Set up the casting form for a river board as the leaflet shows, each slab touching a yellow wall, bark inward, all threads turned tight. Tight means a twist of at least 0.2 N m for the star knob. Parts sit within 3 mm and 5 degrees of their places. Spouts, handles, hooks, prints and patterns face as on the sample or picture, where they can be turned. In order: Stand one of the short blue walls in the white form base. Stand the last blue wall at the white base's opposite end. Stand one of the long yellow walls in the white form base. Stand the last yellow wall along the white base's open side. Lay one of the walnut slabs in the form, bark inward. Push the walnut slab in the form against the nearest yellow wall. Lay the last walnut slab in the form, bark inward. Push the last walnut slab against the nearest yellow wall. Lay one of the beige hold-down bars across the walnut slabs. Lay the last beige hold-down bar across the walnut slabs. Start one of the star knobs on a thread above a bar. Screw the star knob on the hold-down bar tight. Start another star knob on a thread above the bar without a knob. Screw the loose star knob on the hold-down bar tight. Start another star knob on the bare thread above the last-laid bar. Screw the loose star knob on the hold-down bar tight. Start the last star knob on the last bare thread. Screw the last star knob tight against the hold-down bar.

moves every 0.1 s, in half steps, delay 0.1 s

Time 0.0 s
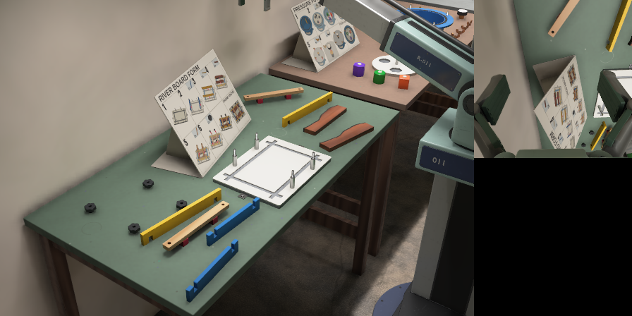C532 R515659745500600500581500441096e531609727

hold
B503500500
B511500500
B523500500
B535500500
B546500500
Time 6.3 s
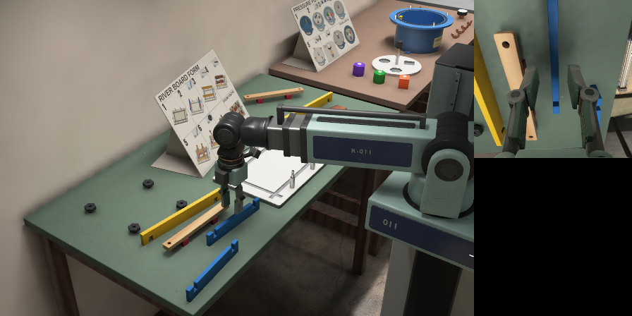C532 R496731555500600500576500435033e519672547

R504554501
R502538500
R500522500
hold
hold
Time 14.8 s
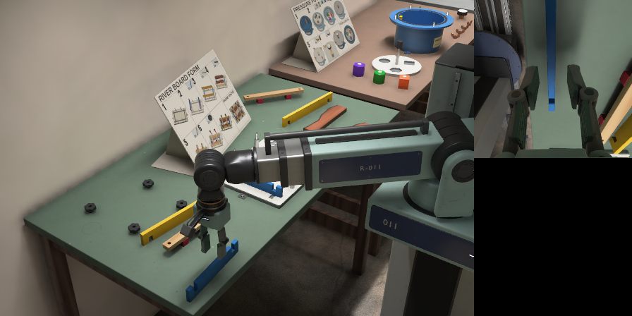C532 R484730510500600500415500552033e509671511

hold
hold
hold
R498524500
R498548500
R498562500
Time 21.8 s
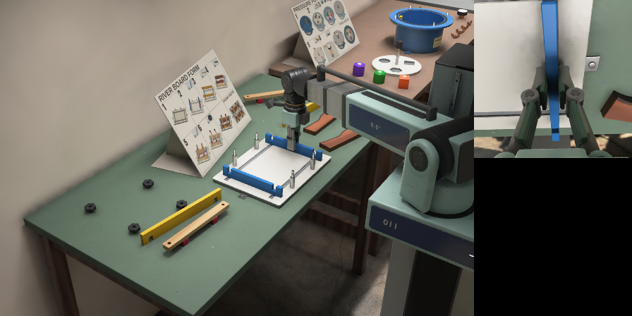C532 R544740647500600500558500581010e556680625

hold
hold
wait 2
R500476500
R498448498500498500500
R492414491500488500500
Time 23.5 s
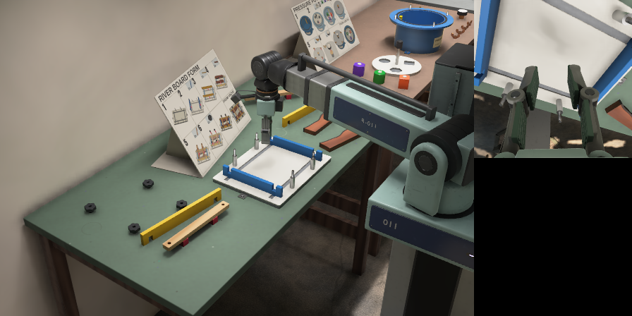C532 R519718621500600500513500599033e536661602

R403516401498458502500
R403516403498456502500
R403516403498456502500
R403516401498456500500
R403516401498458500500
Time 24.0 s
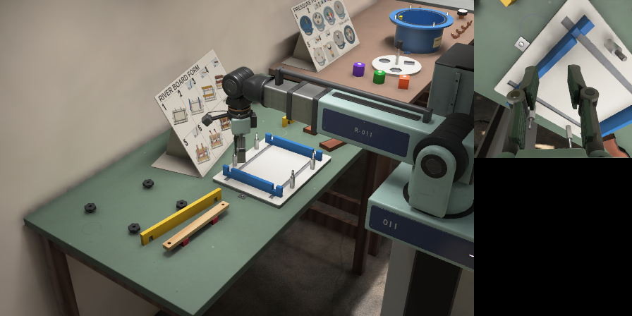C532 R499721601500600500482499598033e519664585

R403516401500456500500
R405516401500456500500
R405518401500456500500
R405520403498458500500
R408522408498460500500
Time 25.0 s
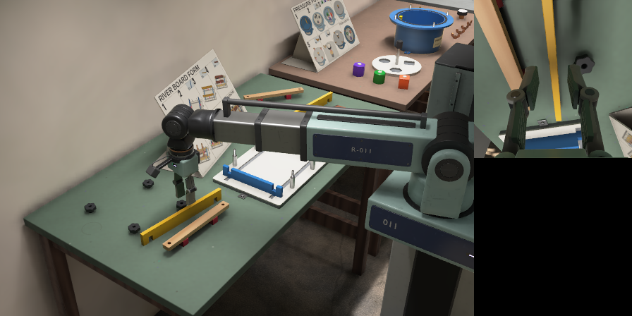C532 R463730564500600500431500573034e486671556

R497504496500498500500
hold
hold
R500524500
R500548500
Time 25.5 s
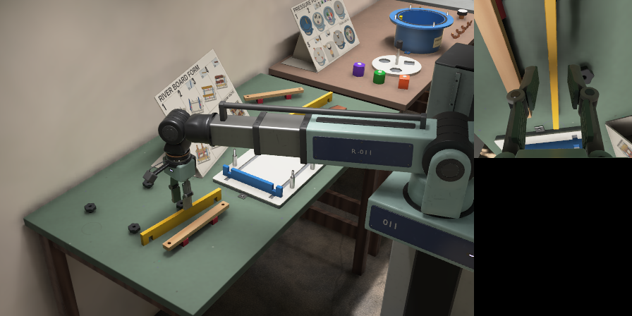C532 R461731562500600500429500570034e485673554

R500562500
R500558500
R500538500
hold
hold
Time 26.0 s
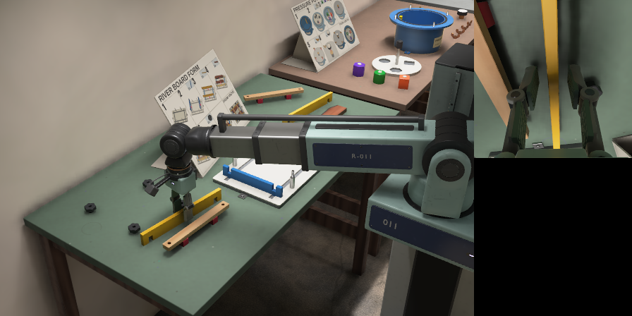C532 R461742562500600500429500571034e485681554

R500500500500500500466
hold
hold
hold
hold
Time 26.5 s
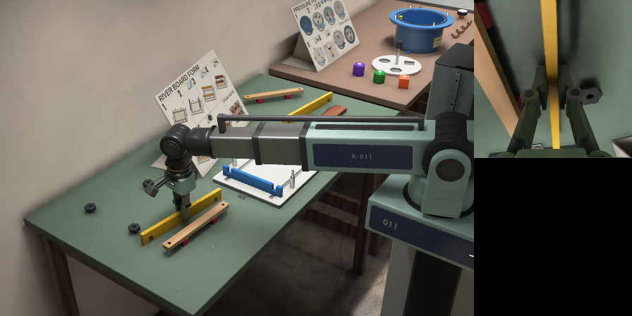C532 R461742562500600500429500571010e485682554

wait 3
R502478502
R507452505500498500500
R528428517500496500500
R551416529
R576424544500496500500
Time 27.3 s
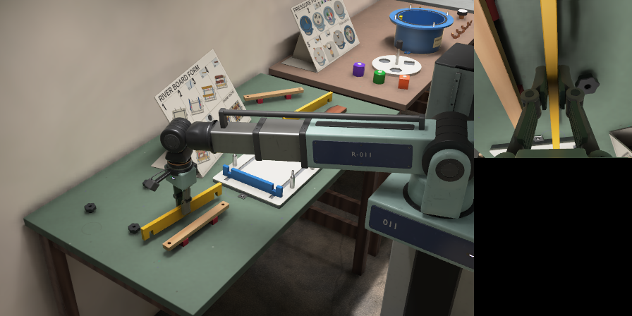C532 R462736563500600500428500570010e486677555

R594438555500494500500
R606458563500494500500
R611470566500494500500
R613480567500494498500
R614484569
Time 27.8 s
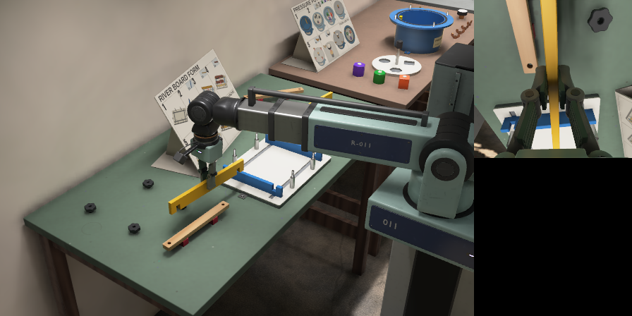C532 R481724574499600500426500567010e504666564

R616488569502494498500
R616488569502494500500
R615490567502494500500
R615490567502494500500
R615490567
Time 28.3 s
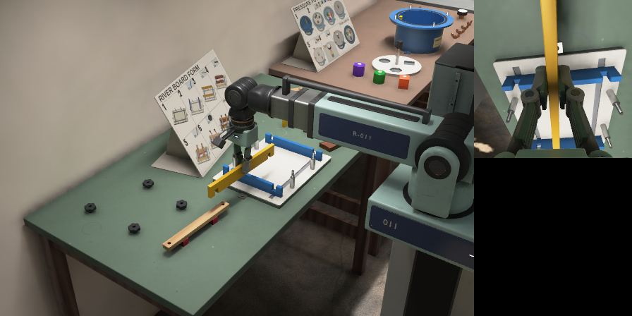C532 R505721588500600500423500564010e526664574

R616492569500494498500
R616496569
R613502567500494500500
R606514563
R595526557502496500500
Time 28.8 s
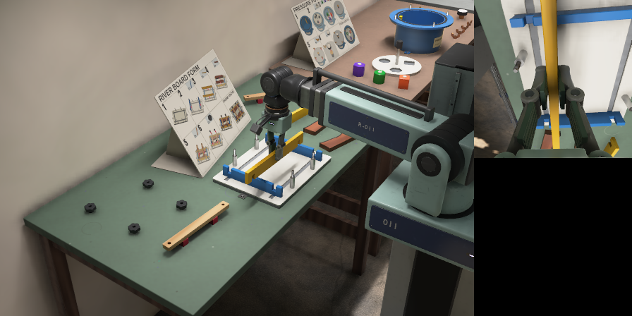C532 R529720603500600499421500561010e547663585

R569536541502496498500
R542540526
R518530511
hold
hold
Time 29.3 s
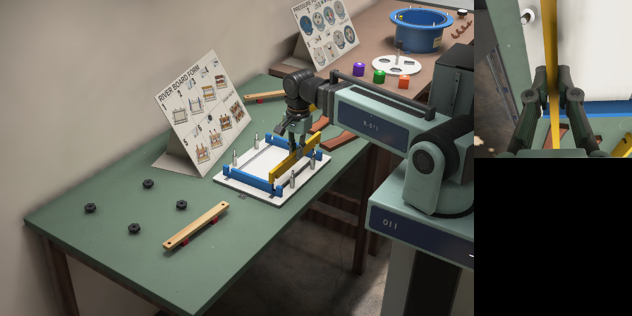C532 R543727611500600500419500559010e558668591

hold
R500508500
R500516502
R500522502
R500524500
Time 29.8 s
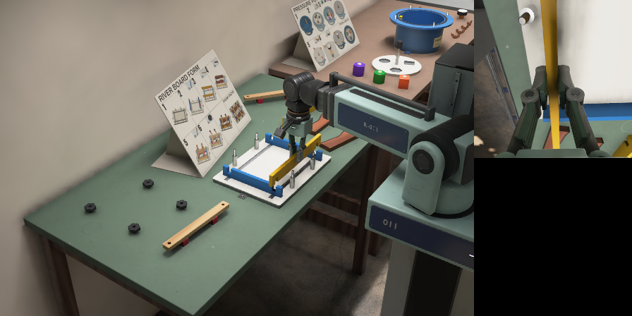C532 R543729611500600500419500559010e558670591

R500524500
R500526500
R500524500
R500522500
R500520498498500502500
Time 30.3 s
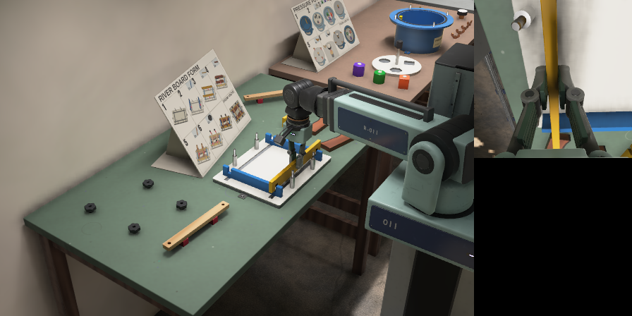C532 R543734611500600500419500559010e558674591

R500520498
R500518498
R500516500498500500500
R502512502
R503508504
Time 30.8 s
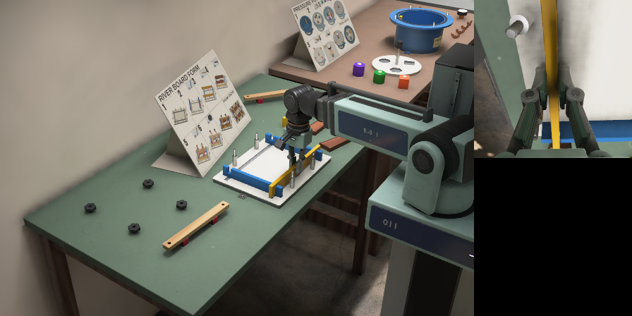C532 R543738611499600499419500559010e558677591

R503508504502500500500
R500510500504500499500
hold
R500506500
hold
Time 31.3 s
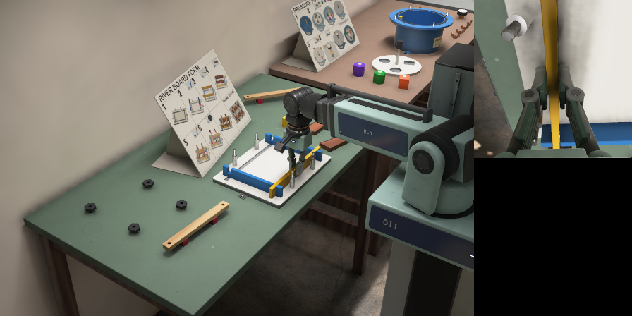C532 R543740611500600501419499559010e558679591

hold
R500504500500500500513
hold
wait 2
R500500500
hold
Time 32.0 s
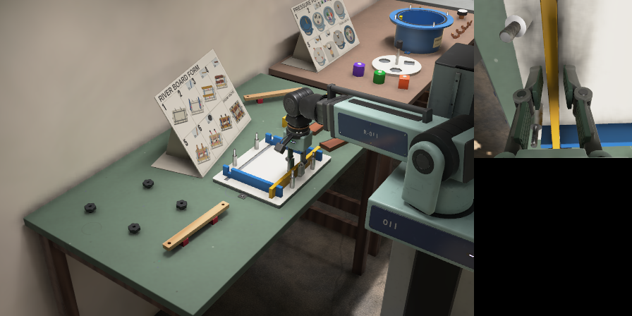C532 R543740611500600501419499559024e558679591

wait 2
R500478500
R500452500
R500424500
R500410500
R500416500
R500434500
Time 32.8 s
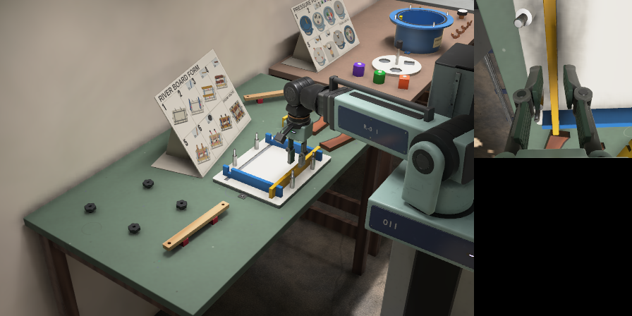C532 R543730611500600501419499559024e558671591

R500460500
hold
hold
hold
hold
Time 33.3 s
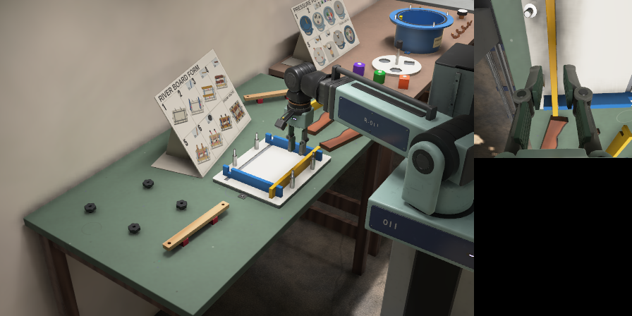C532 R543721611500600501419499559024e558664591

B496500500
B486500500
B472500500
B458499500
B447499500
B440500500
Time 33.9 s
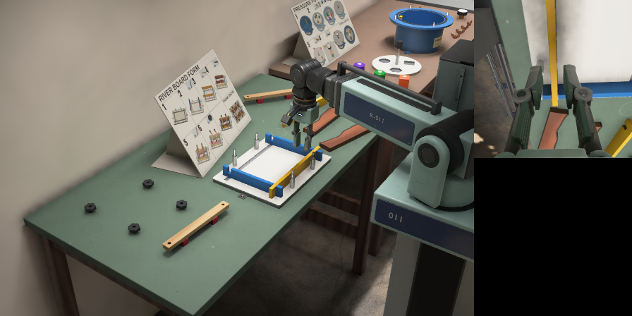C532 R549721619500600501419499559024e564664599

B438500500
B441499500
B447499500
B457499500
B470500500
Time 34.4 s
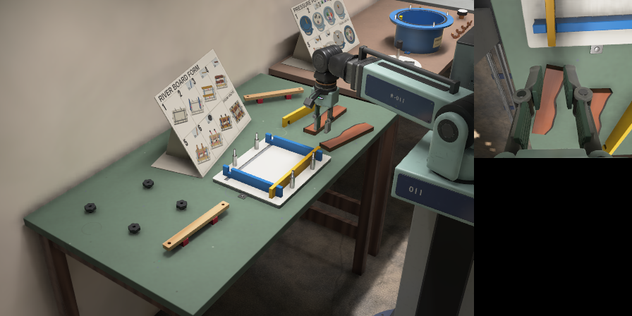C532 R568721645500600500419499559024e582664624

B485500500
hold
hold
hold
hold
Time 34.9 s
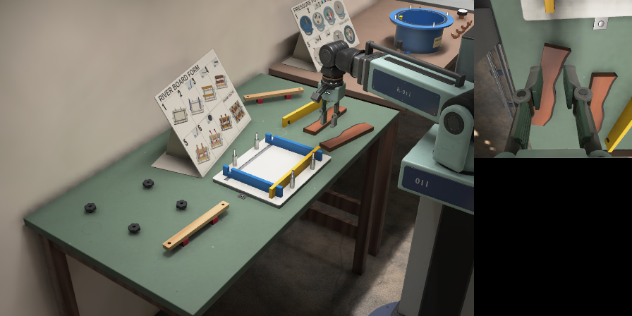C532 R572721651500600500419499559024e587664631

hold
R497502525500502500500
R494504552500504500510
R489508588500506500500
R486512613500506500500
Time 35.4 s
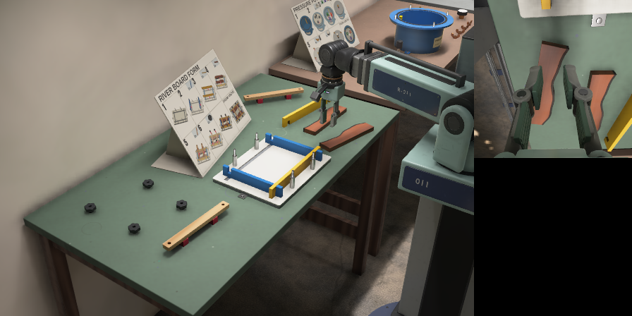C532 R572721655500600501420499560024e587664634

R485512629500506500500
R483514638500508500500
R483514638500508500500
R483514638500508500500
R485514638500508498500
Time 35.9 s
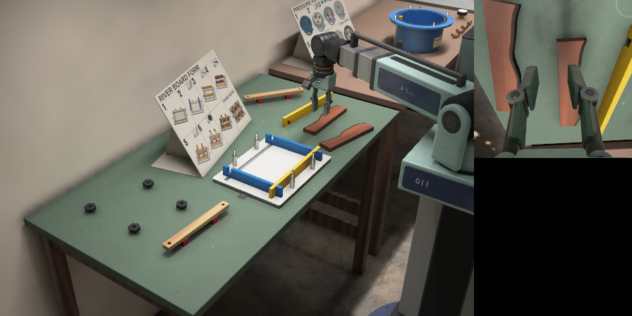C532 R569724680500600500423500563034e582666659

R485516638500508498500
R484520634500508500500
R486524623500508500500
R489526598502508500500
R491526569
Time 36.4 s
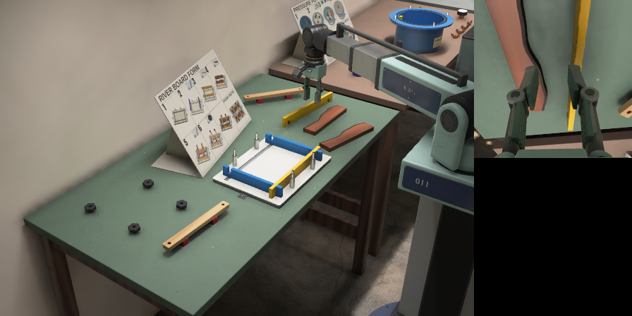C532 R565728708500600499426500568034e576670687

R495518538
hold
R499504504500500500500
hold
hold
R500500500
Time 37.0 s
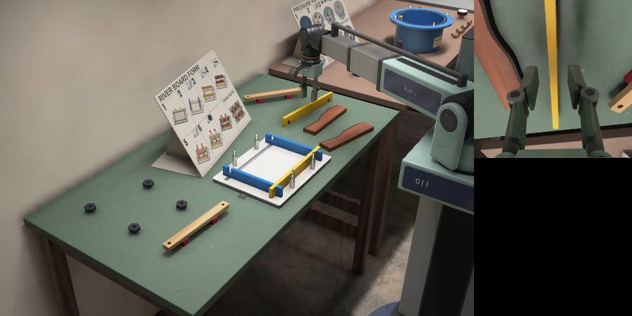C532 R564731717500600500428500570034e575673695

R500512500
R500536500
R500556500
R500562500
R500548500
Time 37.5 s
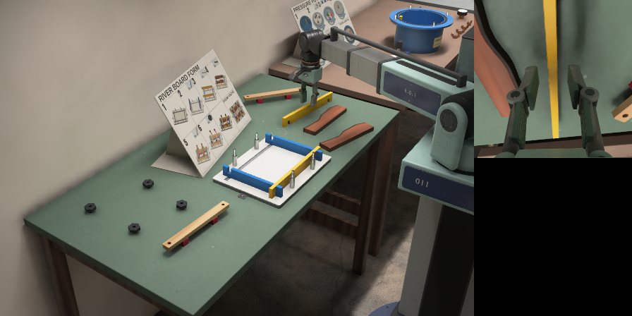C532 R564737717500600500428501570034e575677695

R500528500
hold
hold
R500500500500500500466
hold
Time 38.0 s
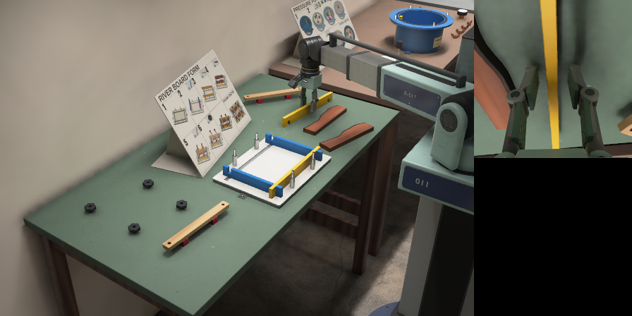C532 R564742717500600500428500570034e575682695

hold
hold
hold
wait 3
R499476496
R496450491
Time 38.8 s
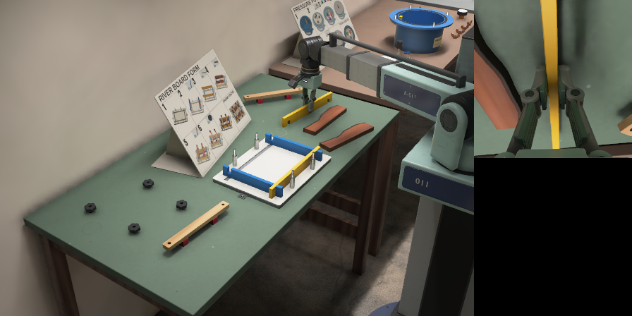C532 R564742717500600500428500570010e575682695

R489422467
R480412443
R470422412
R464438391
R457460376500498500500
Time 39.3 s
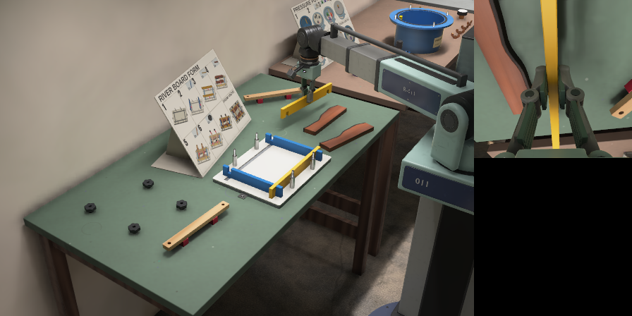C532 R561728710500600500428500570010e573670688

R454474371500496500500
R450484371500494502500
R446488372498494502500
R439488376498494500500
R431488377498492500500
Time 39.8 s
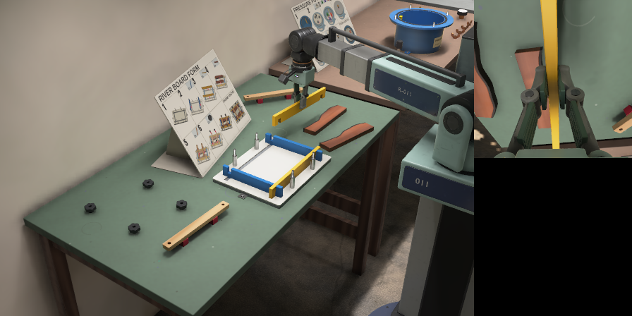C532 R552722683500600501426500568010e566665663

R424488383500492500500
R419490388500492500500
R411490393498494500500
R404490399498494500500
R401492401498494502500
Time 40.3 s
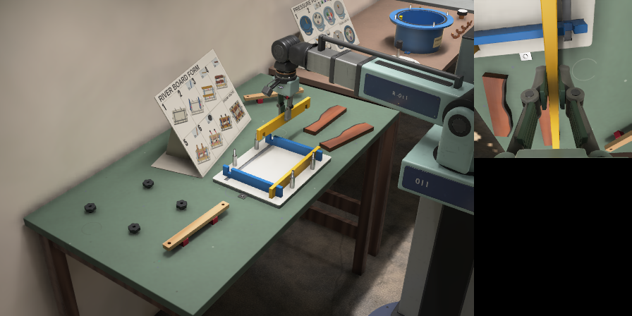C532 R536720659501600500423500564010e553663641

R399498404500492502500
R402512409500492500500
R413526419500492500500
R436540443
R463544467
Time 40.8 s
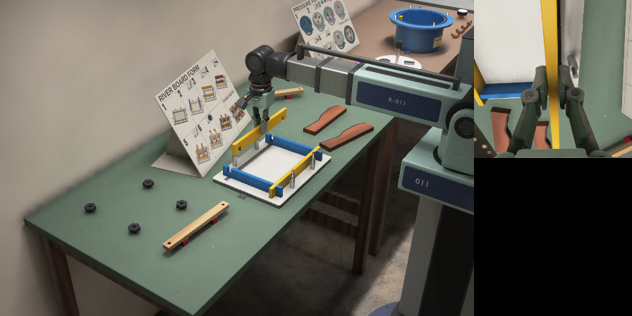C532 R516721639501600501420500560010e536664625

R485532485
R495518495
hold
R500500500
hold
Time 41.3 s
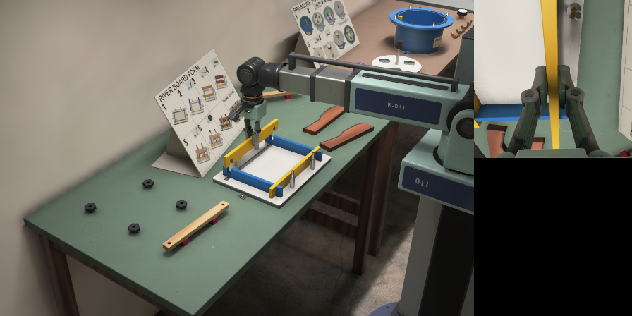C532 R511727635500600500419500559010e532669622

hold
R500506500
R500512500
R500520500
R500524500
R500526500
R500526500
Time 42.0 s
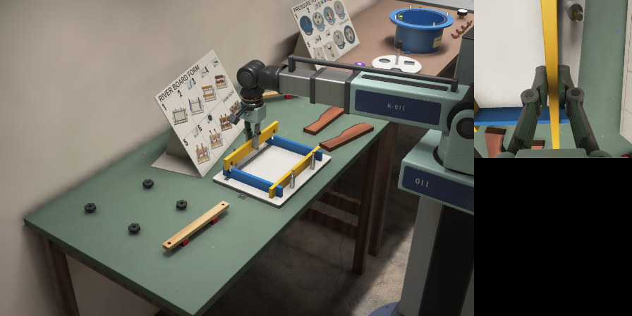C532 R511730635500600500419500559010e532672622

R500524500
R500522500
R500522498498500502500
R500520498
R500518498
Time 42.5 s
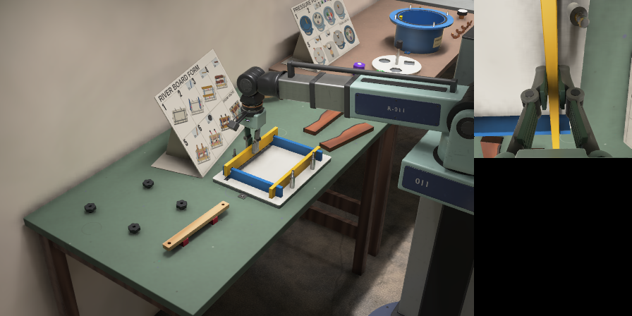C532 R511735635500600500419500559010e532676622

R500514500498500500500
R500510502
R503508504
R503508504
R500510500502500500500
